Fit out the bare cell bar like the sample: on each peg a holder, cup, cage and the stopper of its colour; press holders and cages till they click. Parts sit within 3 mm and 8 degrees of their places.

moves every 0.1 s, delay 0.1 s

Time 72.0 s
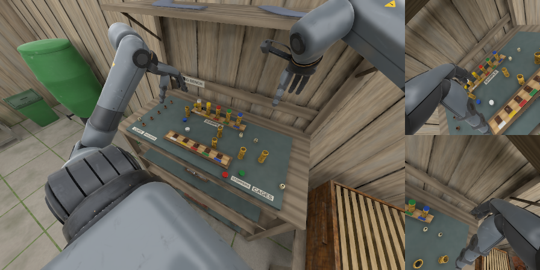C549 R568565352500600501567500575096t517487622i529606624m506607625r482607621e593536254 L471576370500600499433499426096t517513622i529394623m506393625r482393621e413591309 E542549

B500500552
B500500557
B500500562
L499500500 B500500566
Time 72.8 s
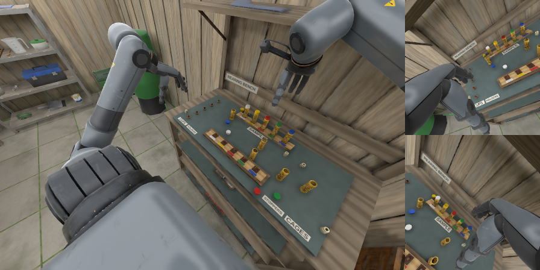C549 R567565352500600500567500575096t517487622i529606623m506607625r482607621e593536253 L470576370500600499433499426096t517513622i529394623m506393625r482393621e414591310 E542549

B500500582
B500500584
B500500585
B500500587
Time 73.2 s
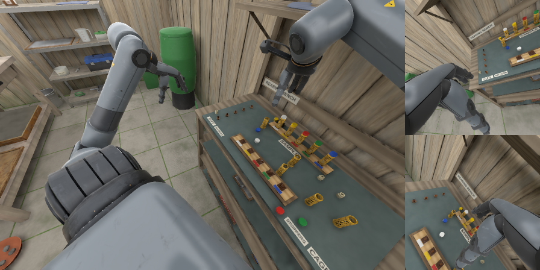C549 R567565352500600500567500575096t517487622i529606623m506607625r482607621e594536252 L470576370500600499433499426096t517513622i529394623m506393625r482393621e414591310 E542549

B500500587
B500500587
B500500587
B500500587
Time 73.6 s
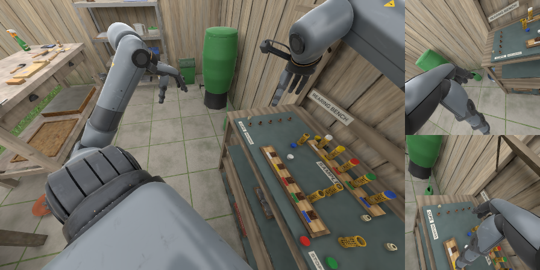C549 R567565352500600500567500575096t517487622i529606623m506607625r482607621e594536252 L470576370500600499433499426096t517513622i529394623m506393625r482393621e414591310 E542549

B500500585
B500500583
B500500581
B500500579
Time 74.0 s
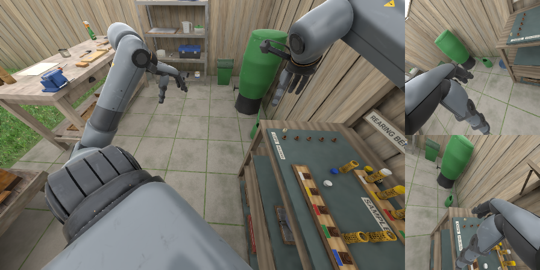C549 R567565352500600500567500575096t517487622i529606623m506607625r482607621e594536252 L470576370500600499433500426096t517513622i529394623m506393625r482393621e414591310 E542549

B500500575
B500500572
B500500568
B500500565
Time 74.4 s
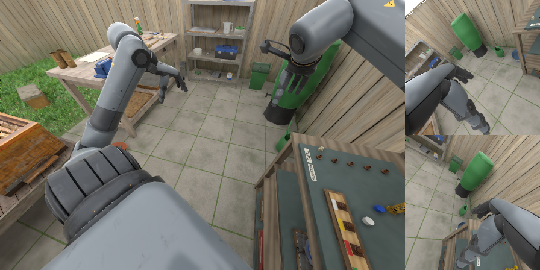C549 R567565352500600500567500575096t517487622i529606623m506607625r482607621e594536253 L470576370500600499433500426096t517513622i529394623m506393625r482393621e414591310 E542549

B500500560
B500500555
L501500500 B500500550
B500500545
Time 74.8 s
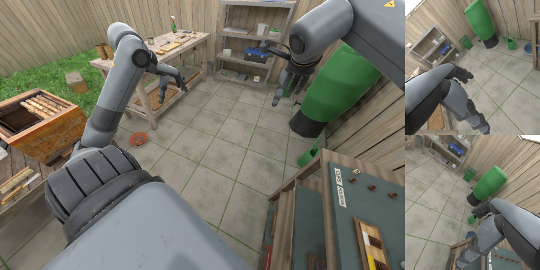C549 R567565352500600500567500575096t517487622i529606623m506607625r482607621e593536254 L470576370500600499433500426096t517513622i529394623m506393625r482393621e413591309 E542549

R501500499 B500500540
B500500534
L501499499 B500500528
B500500522
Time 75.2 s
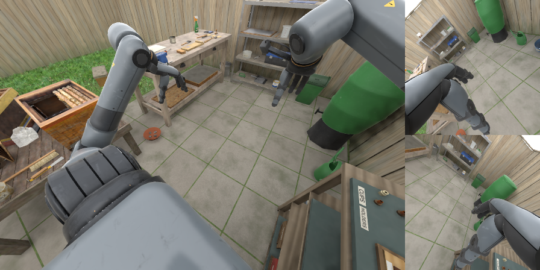C549 R567565352500600500567500575096t517487622i529606623m506607625r482607621e593536254 L471576370500600499433500426096t517513622i529394623m506393625r482393621e412591309 E542549

R502500499 B500500516
L502500500 B500500511
hold
B505500501
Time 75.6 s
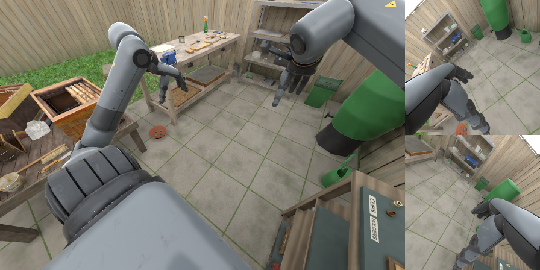C549 R568565352500600501567500575096t517487622i529606623m506607625r482607621e593536255 L471576370500600499433500426096t517513622i529394623m506393625r482393621e412591308 E542549

B516500499
B528500499
B539500499
B549500500
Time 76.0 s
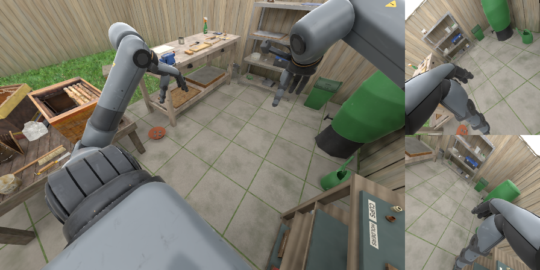C549 R568564352500600501567499575096t517487622i529606624m506607625r482607621e593536255 L471575371500600500433500426096t517513622i529394623m506393625r482393621e411591308 E542549

B556500500
B561500500
B564500500
B564500500
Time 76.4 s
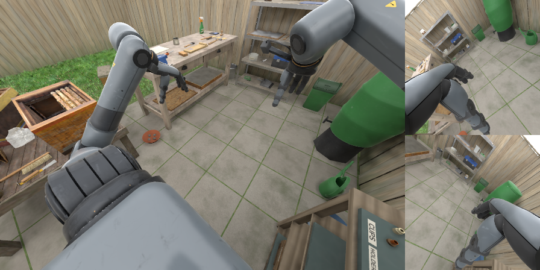C549 R568565352500600501567500575096t517487622i529606623m506607625r482607621e591536253 L471576370500600500433500426096t517513622i529394623m506393625r482393621e409591306 E542549

B561500500
B556500500
B549500500
B540500501
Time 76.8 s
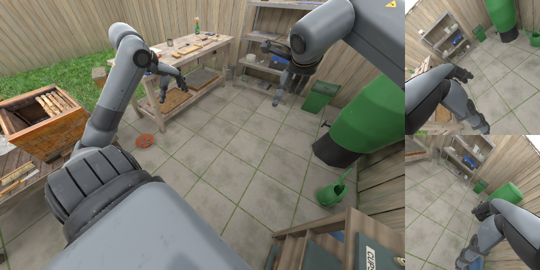C549 R568565352500600500567500575096t517487622i529606623m506607625r482607621e590536253 L471576370500600499433499426096t517513622i529394623m506393625r482393621e409591305 E542549

B529500501
B518500500
hold
B500500496
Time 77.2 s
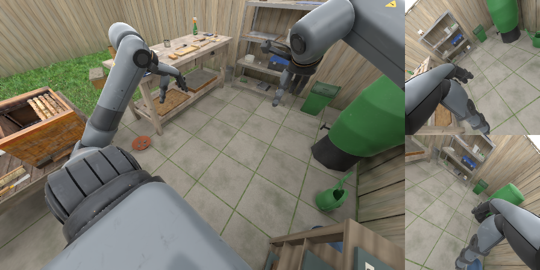C549 R568565352500600500567500575096t517487622i529606623m506607625r482607621e592536254 L471576370500600499433499426096t517513622i529394623m506393625r482393621e410591307 E542549

B499500490
B500500482
B500500474
R505502501 L504501502 B500500468
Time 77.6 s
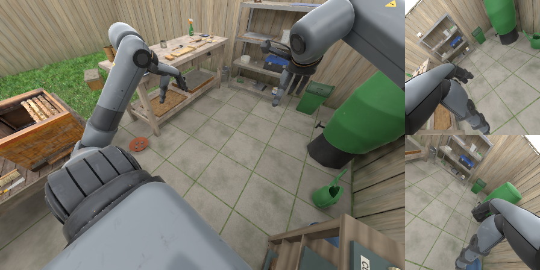C549 R568565352500600501567499575096t517487622i529606623m506607625r482607621e593536257 L471576371500600500433500426096t517513622i529394623m506393625r482393621e411591308 E542549

B500500463
B500500458
B500500452
R500499499 L500499499 B500500447
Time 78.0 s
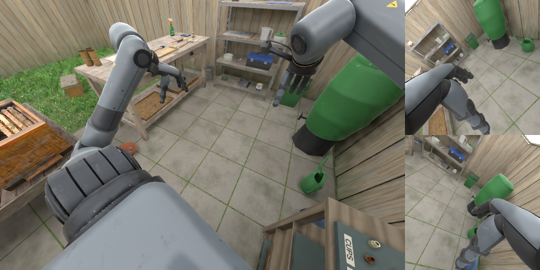C549 R568565352500600501567500575096t517487622i529606623m506607625r482607621e593536257 L471576371500600499433500426096t517513622i529394623m506393625r482393621e410591307 E542549

B500500442
L502500500 B500500437
B500500432
B500500428
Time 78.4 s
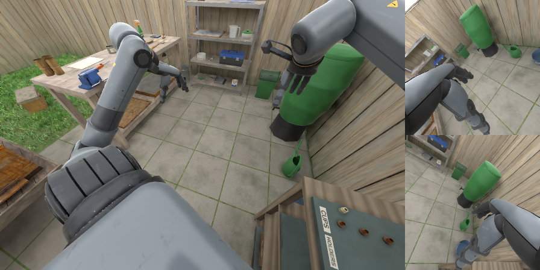C549 R568565351500600500567500575096t517487622i529606623m506607625r482607621e592536257 L471576370500600499433499426096t517513622i529394623m506393625r482393621e409591306 E542549

B500500425
B500500422
R501500499 L501500500 B500500419
B500500417
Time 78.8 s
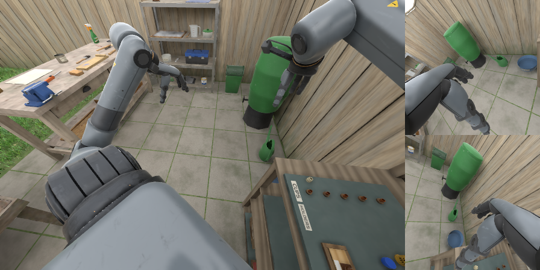C549 R568565352500600501567500575096t517487622i529606623m506607625r482607621e592536258 L472576370500600499433499426096t517513622i529394623m506393625r482393621e409591306 E542549

B500500415
B500500414
B500500413
B500500414
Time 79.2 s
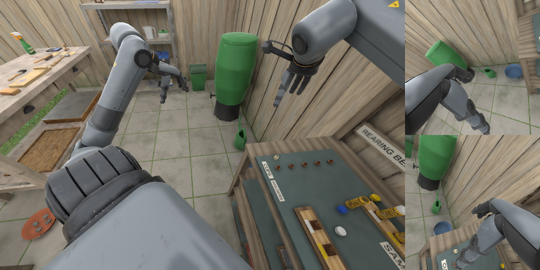C549 R568565351500600500567500575096t517487622i529606623m506607625r482607621e592536258 L472576371500600499433499426096t517513622i529394623m506393625r482393621e409591306 E542549

B500500414
B500500415
B500500416
B500500419
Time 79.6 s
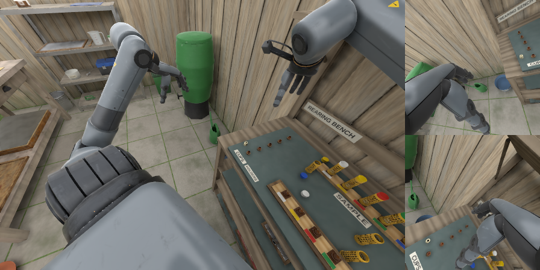C549 R568565351500600500567500575096t517487622i529606623m506607625r482607621e592536258 L472576371500600499433499426096t517513622i529394623m506393625r482393621e409591306 E542549

B500500421
B500500424
B500500428
B500500432
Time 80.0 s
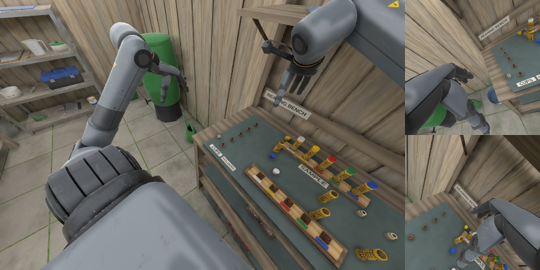C549 R568565351500600501567500575096t517487622i529606623m506607625r482607621e592536258 L472576371500600499433499426096t517513622i529394623m506393625r482393621e409591306 E542549

B500500436
L499500499 B500500441
R499499500 B500500446
B500500452
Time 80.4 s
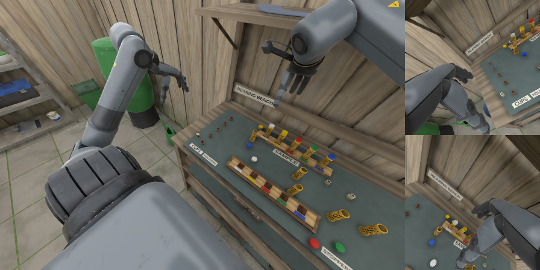C549 R568565351500600501567500575096t517487622i529606623m506607625r482607621e593536257 L472576370500600499433499426096t517513622i529394623m506393625r482393621e410591307 E542549

B500500457
R499500500 L499500500 B500500463
B500500469
R499500500 L499499500 B500500475
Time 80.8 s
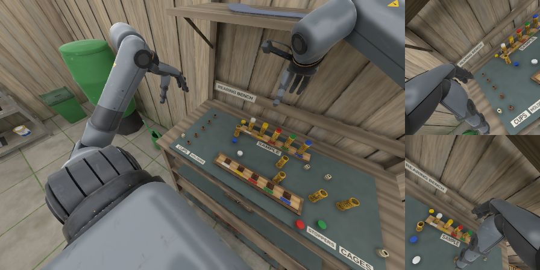C549 R568565352500600501567500575096t517487622i529606623m506607625r482607621e593536256 L471576370500600499433499426096t517513622i529394623m506393625r482393621e410591307 E542549

B500500481
L499500500 B500500488
R499500501 L498500500
hold
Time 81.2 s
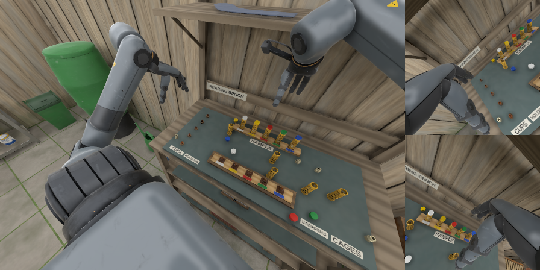C549 R568565352500600501567500575096t517487622i529606623m506607625r482607621e593536255 L471576371500600499433499426096t517513622i529394623m506393625r482393621e411591308 E542549

R499500500
hold
L501500499
L501500499
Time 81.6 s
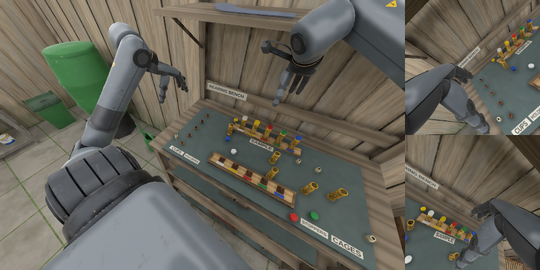C549 R568565352500600501567500575096t517487622i529606623m506607625r482607621e593536255 L471576371500600499433500426096t517513622i529394623m506393625r482393621e412591308 E542549

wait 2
E499500
E486502
E459505
E425509
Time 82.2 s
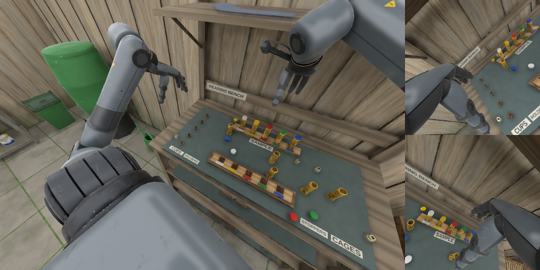C549 R566565353500600501566500575096t517487622i529606623m506607625r482607621e593536256 L469576370500600499434500425096t517513622i529394623m506393625r482393621e411591307 E541549

E397512
E385513
E392512
E418509
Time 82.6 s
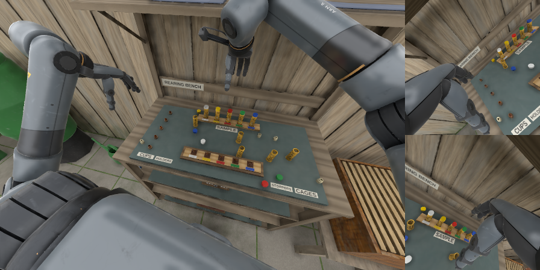C552 R517564369500600500534500594096t517487622i529606623m506607625r482607621e577535289 L420575350500600499465500406096t517513622i529394623m506393625r482393621e388590270 E520551

hold
hold
hold
hold
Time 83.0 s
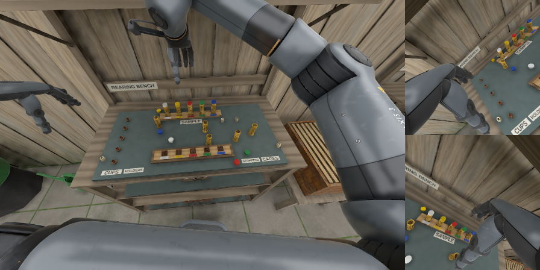C553 R478563369500600500506500600096t517487622i529606623m506607625r482607621e557534309 L390574324500600500493500400096t517513622i529394623m506393625r482393621e382589238 E504553

hold
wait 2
R500500499
R500500496 B503500500
R500500493 B506500500
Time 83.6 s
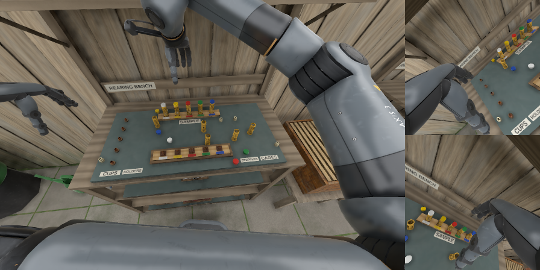C553 R477563369500600500506500600096t517487622i529606623m506607625r482607621e557534309 L390574324500600500493500400096t517513622i529394623m506393625r482393621e382589238 E503553

R500500492 B510500500
R500501491 B512500500
R500501489 B513500500
R499500488 B512500500
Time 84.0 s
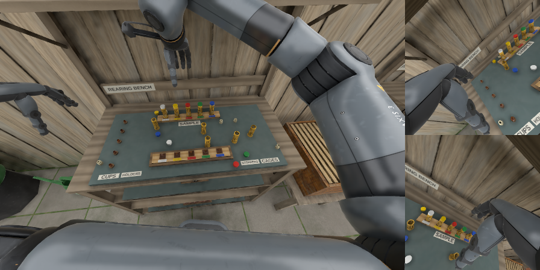C553 R477563365499600500506500600096t517487622i529606623m506607625r482607621e558534309 L390574323500600500493500400096t517513622i529394623m506393625r482393621e382589237 E503553

R499499488 B511500500
R499499490 B509500500
R500499494 B506500501
hold
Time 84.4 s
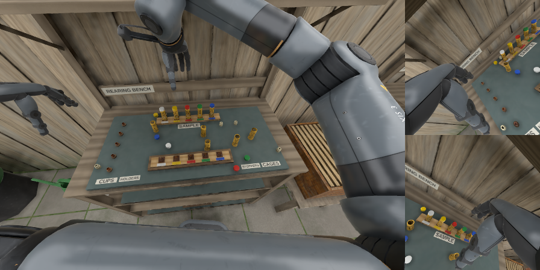C553 R476564360499600500506500600096t517487622i529606623m506607625r482607621e559534309 L390574323500600499493499400096t517513622i529394623m506393625r482393621e382589237 E503553

hold
hold
hold
Rr500497501
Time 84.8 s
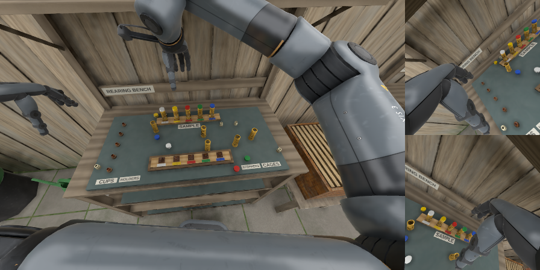C553 R476563360500600500506500600096t517487622i529606623m506607625r482607621e560534309 L390574324500600500493500400096t517513622i529394623m506393625r482393621e382589238 E503553

Rr502477499
Rr505443481
Rr504441456
Rr502462451
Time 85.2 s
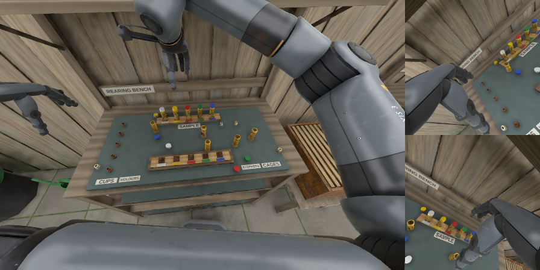C553 R476563360500600500506500600096t517487622i529606623m506607625r486563612e560534309 L390574323500600499493499400096t517513622i529394623m506393625r482393621e382589237 E503553

hold
hold
Rr500500494
hold
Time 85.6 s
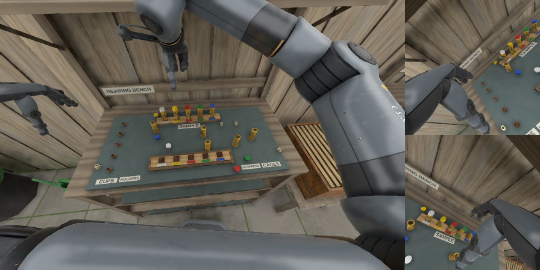C553 R476563360500600500506500600096t517487622i529606623m506607625r487540570e560534309 L390574323500600500493500400096t517513622i529394623m506393625r482393621e382589238 E503553

Lr500504501
Lr502523500
Lr505557482
Lr504559456
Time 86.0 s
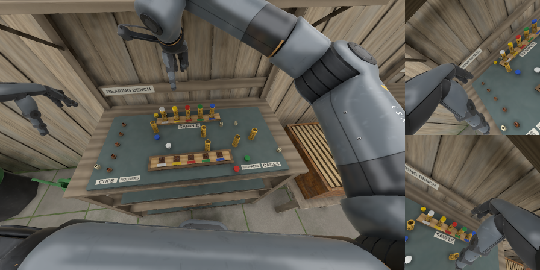C553 R476563360500600500506500600096t517487622i529606623m506607625r487540567e560534309 L390574323500600500493500400096t517513622i529394623m506393625r484409622e382589238 E503553

Lr502538451
hold
hold
Lr500500494
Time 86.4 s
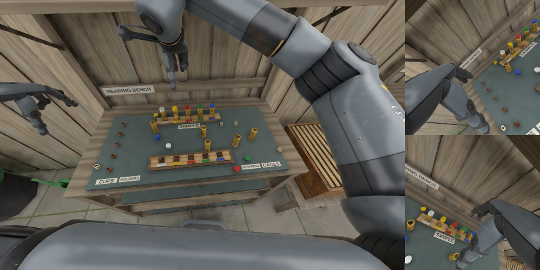C553 R476563360500600500506500600096t517487622i529606623m506607625r487540567e560534309 L390574323500600500493500400096t517513622i529394623m506393625r487460572e382589238 E503553

R504500501t500504501i500497501m500496500 L499503499t500496501i500503501m500504500
R514500505500498500500t500509502i499491501m500491500 L496512496500499500500t500491502i499509501m500509500r500500497e501500484
R526501510500496500500t500510501i499489501m500488500 L493523494t500490501i499511501m500512500e503502473
R538503515500495501500t500512501i499488500m500488500 L492535493500499500500t500488501i499512500m500512500e510510471
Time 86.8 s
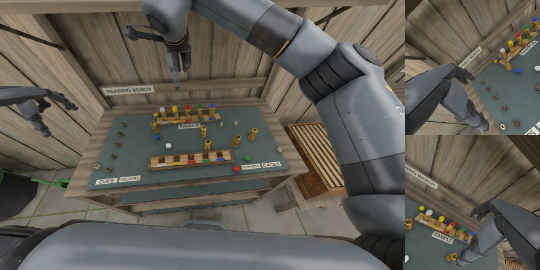C553 R481563362500600500504500600090t517493623i528599625m506601625r487540567e562534309 L388578322500600499494499400090t517507623i528401625m506399625r487460567e382590235 E503553

R546507518500495501500t500512500i499489500m500488500 L492545494500498500500t500488500i499511500m500512500e517517472
R549513520500494500500t500511500i499489500m500488500 L493551495t500489500i499511500m500512500
R549520520500494500500t500512500i499489500m500488500 L493553495500499500500t500488500i499511500m500512500
R545528518500494500500t500512500i499489500m500488500 L492554494500499500500t500488500i499511500m500512500
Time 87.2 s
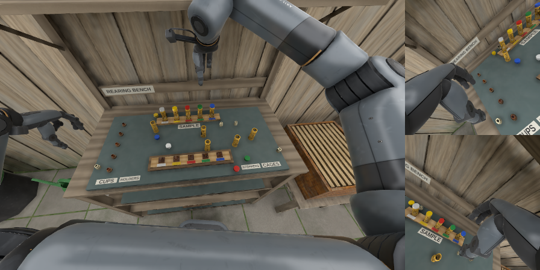C553 R499567369499600501494499600061t517507624i527585625m506585625r487540567e577539306 L385598320501600499496499400061t517493624i527415625m506415625r487460567e388596223 E503553

R546538522499496500500t500511500i499488500m500488500 L493554496500498500500t500489500i499512500m500512500
R500502507500499500500t500509500i499489500m500489500 L504492509499500500500t500491500i499511500m500511500
Rt500509500i499494500m500495500 Lt500491500i499506500m500505500
Rt500499500 Lt500497500i500504500m500504500
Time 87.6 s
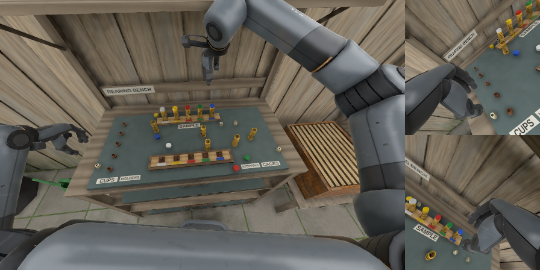C553 R504570371499600501492499600034t517520624i526571625m506571625r487540567e584542306 L384604320501600500497501400034t517480624i526429625m506429625r487460567e394600218 E503553

Rt500502499i500497499m500497499r500500498 L501503504t500497500
R501503507t500502499i500497499m500496499r500500497 Lt500498499i500503499m500502499r500500499
R501503504r500500497 L500501504t500496499m500502499r500500497
R501503500r500500497
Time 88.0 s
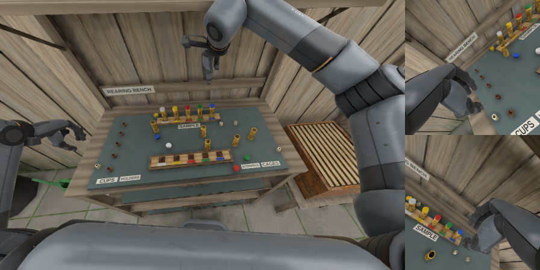C553 R504570371499600501492499600027t517523623i525567624m506567624r487540565e584542306 L384604320501600500497500400026t517475623i525433624m506432624r487460566e392598220 E503553

R501502497t500501500r500501498 Lm500501500r500500497
R501502494t500501500r500501498
Lr500499498
Rt500501500 Lr500499498
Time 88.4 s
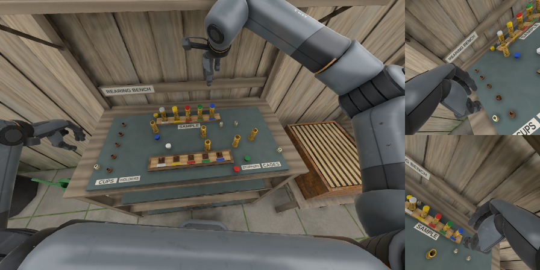C553 R505570368499600501492499600026t517525623i525567624m506567624r487541562e585541303 L384604319501600499497499400023t517473623i525434624m506433624r487460563e392598218 E503553

R500499499500499500500
hold
R502502499500500500500t500500501i500501501m500502501r500499505 L500502500t500502501i500498501m500498501r500501505
R507508490500500500500 L498509498500499500500
